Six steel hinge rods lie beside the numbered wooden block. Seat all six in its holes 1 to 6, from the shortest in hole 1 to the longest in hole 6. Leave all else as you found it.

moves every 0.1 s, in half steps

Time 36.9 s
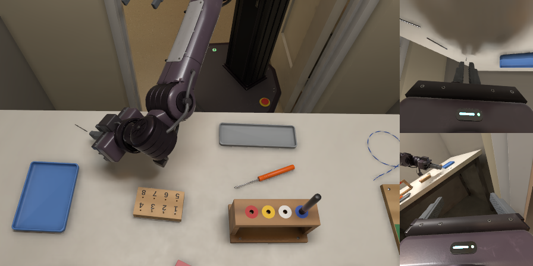C561 R464680456456520412419534548110e487619576 L450674344433563539449500414011e517611403

L467514522
L462518525
L468518521
L479514515
L489510509
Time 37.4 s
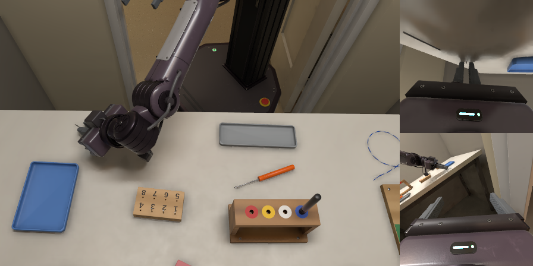C561 R464680456457520412419534548110e487619576 L441678349434563540449500414011e517611403

L497508502
L501506502
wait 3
L503502501500500500489
hold
hold
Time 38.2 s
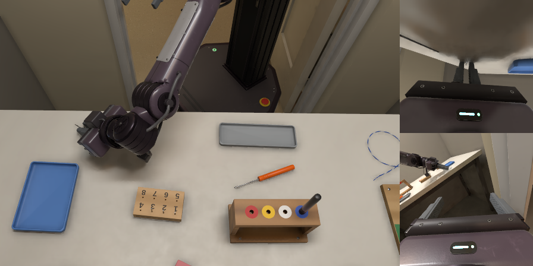C561 R464680456457520412419534548110e487619576 L441679349433563540449500414010e517610401

hold
hold
hold
L504504502498500497500
L503504501495500491500
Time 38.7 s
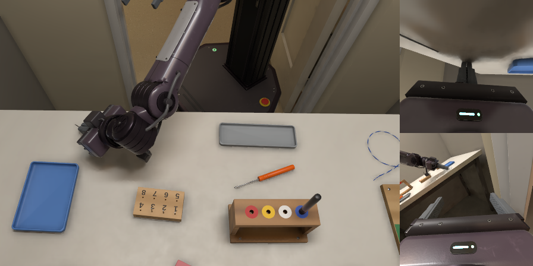C561 R464680456456520412419534548110e487619576 L441679349434564539449500414001e517610401

L501504502495500491500
hold
hold
L497486490
L493470472494500501500
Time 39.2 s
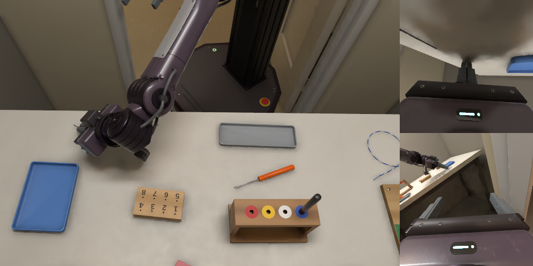C561 R464680456457520412419534548110e487619576 L440678347436567538449499414001e517610402

L499450447471506510500
L512442430447514520500
L531444419424520522500
L548452409409524519500e520534518
L563462402402528507500
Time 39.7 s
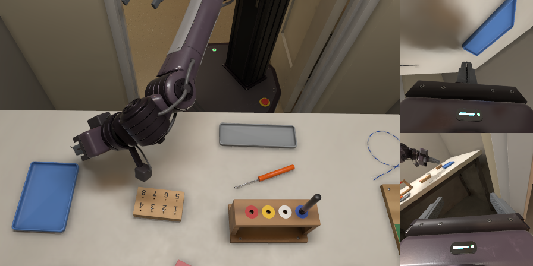C561 R464680456457520412419534548110e487619576 L447664326429570504440443444001e517613406

L572468399402530496500
L580474404405530482500
L583480413409530468500
L583484432416530457500
L581490449423530448500
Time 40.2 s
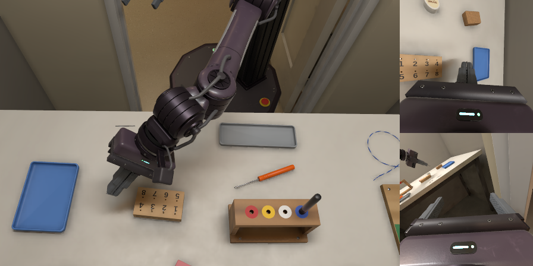C561 R464680456457520412419534548110e487619576 L469659302445573461417448519001e537626403

L568496473434532439500
L553502492445530439500
L534506506464520452500
L520506509480512470500
L509500507491506485500
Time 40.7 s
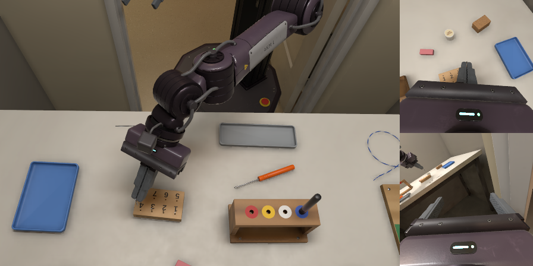C561 R464680456456520412419534548110e487619576 L479660301467574442413499549001e560628397

hold
hold
hold
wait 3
L502496499
hold
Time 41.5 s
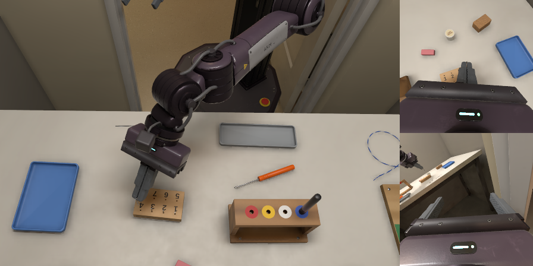C561 R464680456457520412419534548110e487619576 L479660301468574442413500549001e561628396

L501498502
hold
hold
L502516503
L502534503
L501538502
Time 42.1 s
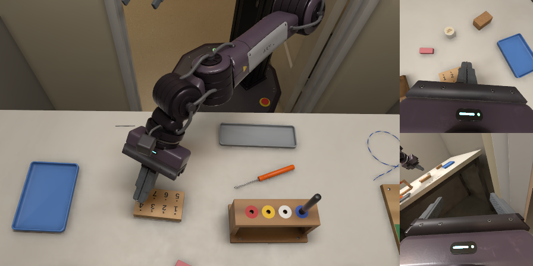C561 R464680456456520412419534548110e487619576 L480664301468574442413500549001e561628397

L501532502
L499522503
L501512502
L501506502
L502504503
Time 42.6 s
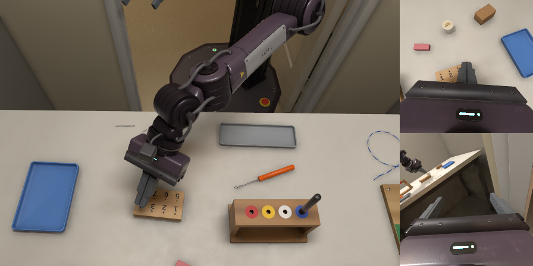C561 R464680456456520412419534548110e487619576 L479669301468574442413500548001e561628397

L501502502
L501502502
L501500502
hold
hold
L501498502
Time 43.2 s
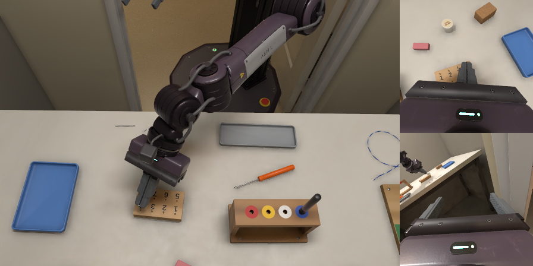C561 R464680456456520412419534548110e487619576 L480670301468574442413500549001e562628397

L501502502
L501508502
L499510503
L499508503
hold
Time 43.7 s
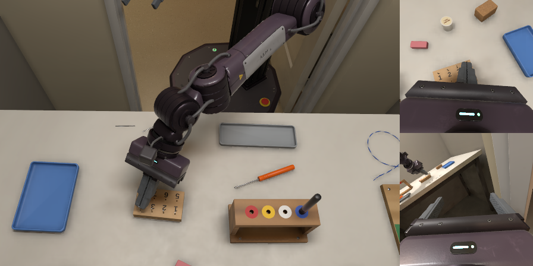C561 R464680456456520412419534548110e487619576 L479673301468574442413500549001e561628397

hold
hold
hold
L501500502
hold
hold
L501500502500500500510
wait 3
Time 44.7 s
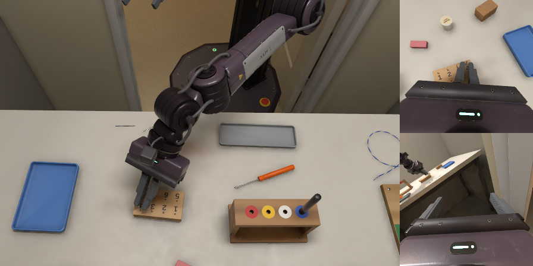C561 R464680456456520412419534548110e487619576 L479673301468574441413500548011e561628397

hold
hold
L502494503
L504492507
L505486513
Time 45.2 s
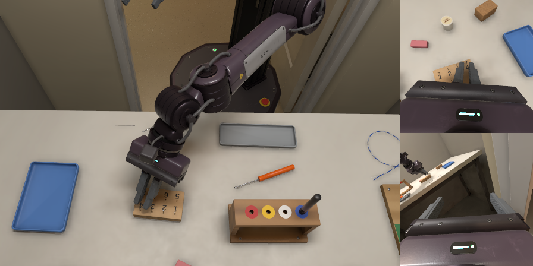C561 R464680456456520412419534548110e487619576 L480672301468574441413500549011e562628397

L509480523500502500500
L515480533496512493500
L517480541488526484500
L520484546481544472500
L522490552475562462500
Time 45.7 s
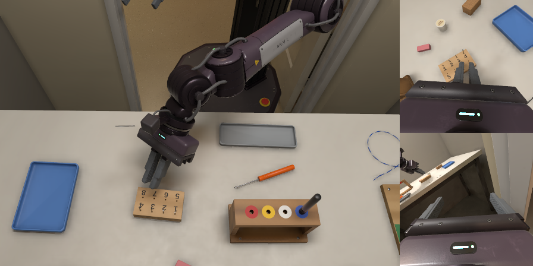C561 R464680456457520412419534548110e487619576 L484668312464574442429519568011e572629400

L522494557469574456500
L524496560465578453500
L522498564462580453500
L520500565460580452500
L519502568458580453500
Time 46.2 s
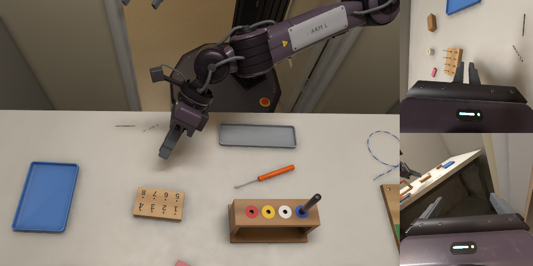C561 R464680456457520412419534548110e487619576 L490667329456572446508563577011e595618392

L517502567457580456500
L514504566456578457500
L511506566454578458500
L509508562454578458500
L507508559453576460500
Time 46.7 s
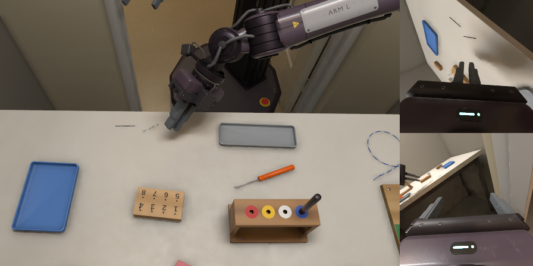C561 R464680456456520412419534548110e487619576 L493669345448570452571567522011e605597381

L503508552450576462500
L502510546448576463500
L499510538448576463500
L497510530446574465500
L494508522449568470500
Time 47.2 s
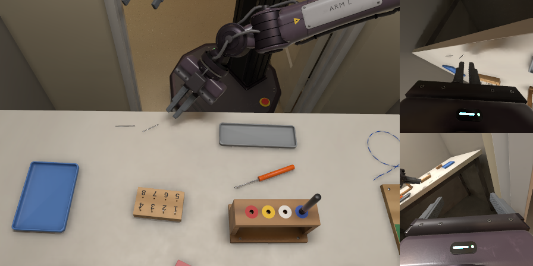C561 R464680456456520412419534548110e487619576 L493672356440568459574529440011e605590377

L494508513458556476500
L495506508469540483500
L499504505480526491500
L499498503490514494500
L499498503
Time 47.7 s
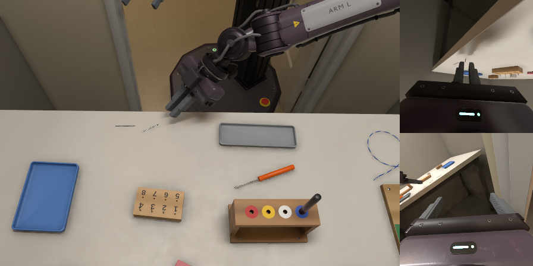C561 R464680456456520412419534548110e487619576 L492674358436567463551500414011e604590377

hold
L501500502500500500500
hold
L492502498
L474508488
L464514482
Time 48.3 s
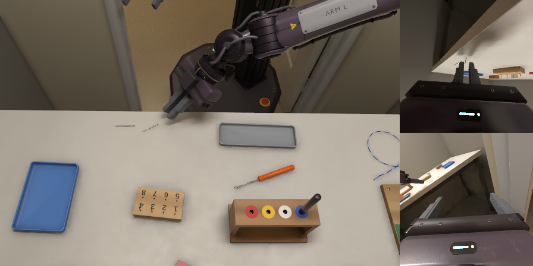C561 R464680456456520412419534548110e487619576 L489675356436567463550500414011e603593377

L464518482
L473518486
L484514493
L493510497
L498506501
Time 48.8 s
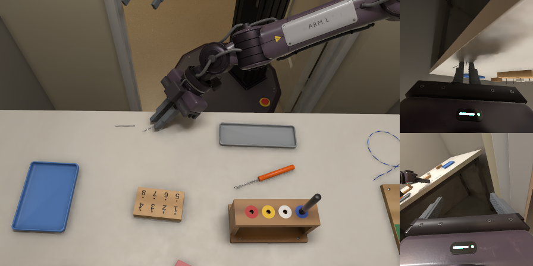C561 R464680456456520412419534548110e487619576 L483680353436567463550500414011e598601379

L501502502
hold
hold
L501502502500500500489
hold
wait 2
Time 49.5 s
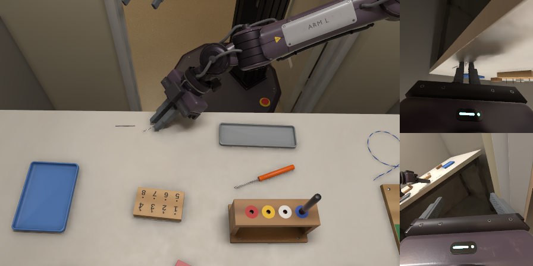C561 R464680456456520412419534548110e487619576 L483680353436567462551500414004e598601379

hold
hold
L499502503502500496500
L499504503505500492500
L501502502504500491500
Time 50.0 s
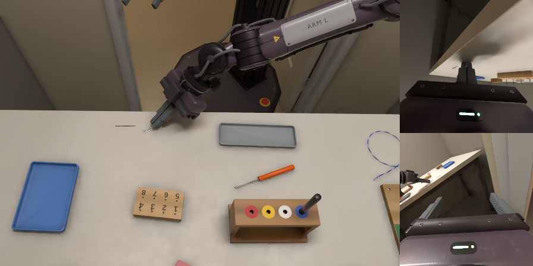C561 R464680456456520412419534548110e487619576 L482680353437569463551500414001e597601378

hold
L501502502
hold
hold
L503494501502500499500
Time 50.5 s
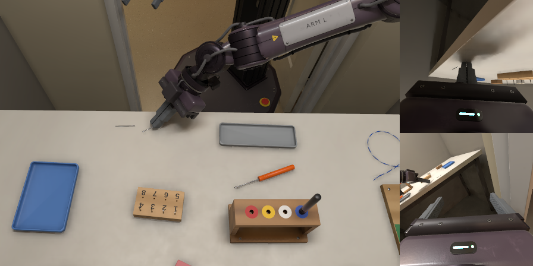C561 R464680456456520412419534548110e487619576 L482680353439571464551500414001e597601378

L502486499
L502470492505494504500
L506460483511486507500
L511456472525468515500
L515458459538448524500
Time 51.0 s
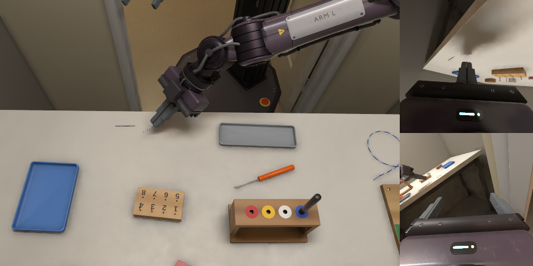C561 R464680456456520412419534548110e487619576 L484672349439571464561512422001e599596377

L519462449548436530500
L520464444553430534500
L522468440554426535500e511502507
L526472438555424537500
L525476436555426537500
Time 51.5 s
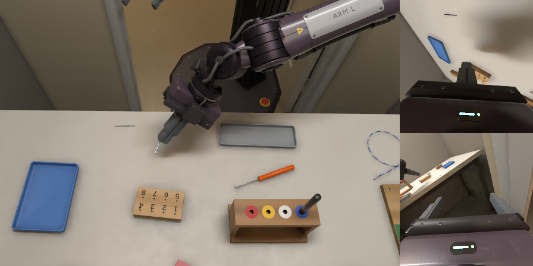C561 R464680456457520412419534548110e486619576 L489663333442571459580560491001e602594378

L525478436553426538500
L524480439552424541500
L523482442552424541500
L521484446550426540500
L519488449550426540500
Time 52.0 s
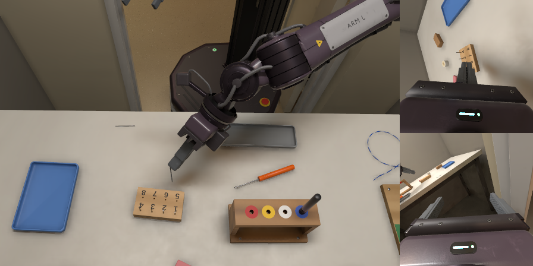C561 R464680456457520412419534548110e486619576 L496659315446571455531567568001e601602382

L514490457549426543500
L512492465547426544500
L509498476547428544500
L505500485546430542500e458556535
L501502495539438537500
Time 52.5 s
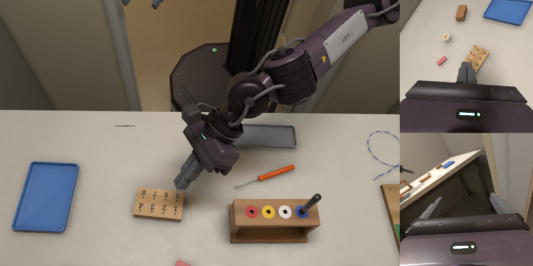C561 R464680456456520412419534548110e486619576 L499658306448571451460530586001e593616390

L499502498530450531500
L498500501519466521500
L499500503512480512500
L499498503506492506500
L501498502501498502500
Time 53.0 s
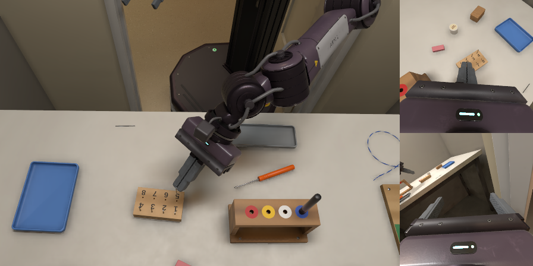C561 R464680456456520412419534548110e487619576 L498659306451571449428500570001e587623395

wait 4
L499496503
hold
hold
hold
L500516504
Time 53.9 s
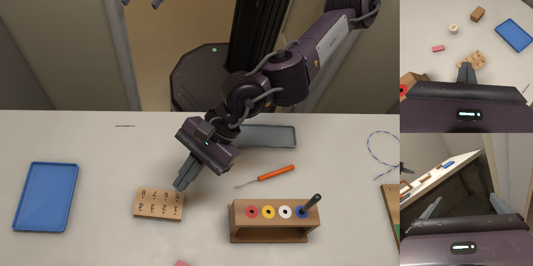C561 R464680456456520412419534548110e487619576 L498658306451571449428500570001e587623395

L500534504
L502538503
L501532502
L500522504
L502512503
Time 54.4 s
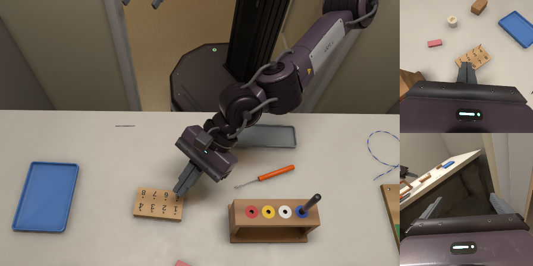C561 R464680456456520412419534548110e487619576 L498667306451571449428500570001e587624396

L501506502
L499502503
L499500503
L501502502
hold
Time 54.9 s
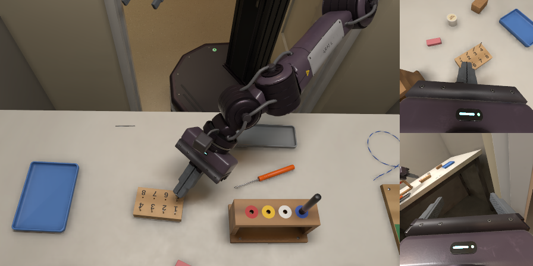C561 R464680456456520412419534548110e487619576 L498669306451571449428500570001e587624396

hold
hold
L501500502
L501504502
L499508503
L500508504
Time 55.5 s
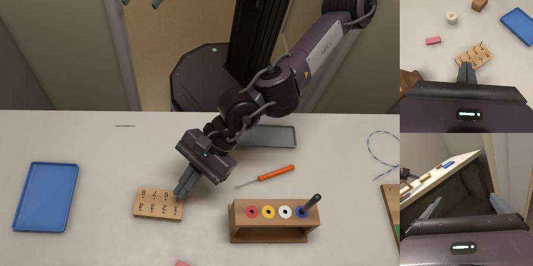C561 R464680456456520412419534548110e487619576 L498671306451571449428500570001e587624396

L502506503
hold
hold
L501498502500500500510
L501498502500500500509
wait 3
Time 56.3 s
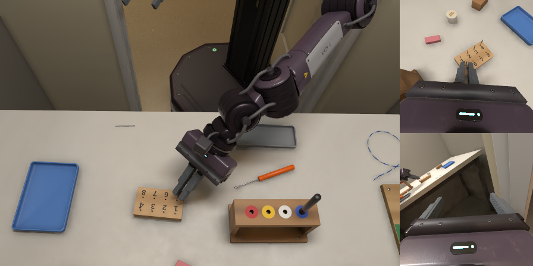C561 R464680456456520412419534548110e487619576 L498671306451571449428500570009e587624397

hold
hold
L502492503
L501488506
L504484514
L505482520499502498500
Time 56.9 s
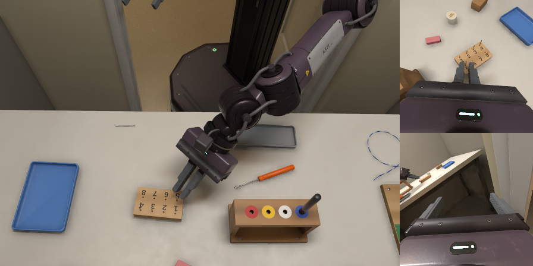C561 R464680456456520412419534548110e487619576 L499670307451571449428500570009e588624397

L503482528493512492500
L501484532485526486500
L498486536473546479500
L495490538464564470500
L491494540459572466500
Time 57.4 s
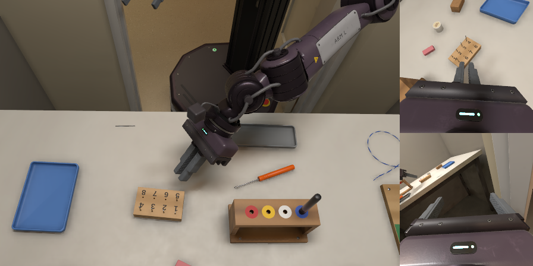C561 R464680456457520412419534548110e487619576 L499666315447570452450520584009e597618395

L488496542454576467500
L485498546452578466500
L482500548450576467500
L479502550448576471500
L477502551447578473500
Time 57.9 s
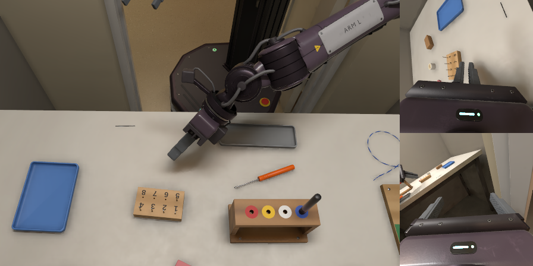C561 R464680456456520412419534548110e487619576 L494666328437569464533566567009e605605386

L477504551445576474500
L474504550445576477500
L474506550445576477500
L475506548444576480500
L475508548441576484500
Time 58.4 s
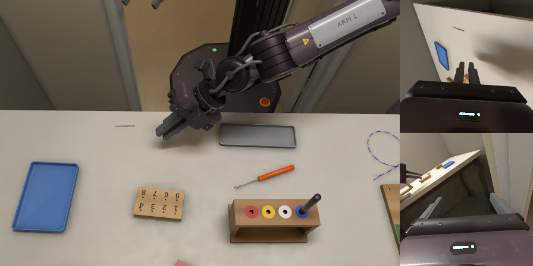C561 R464680456456520412419534548110e487619576 L487669341431568476572569488009e603597380

L476510545440576485500
L477510539441576486500
L480510533440576489500
L484510528441572491500
L488508523445568493500
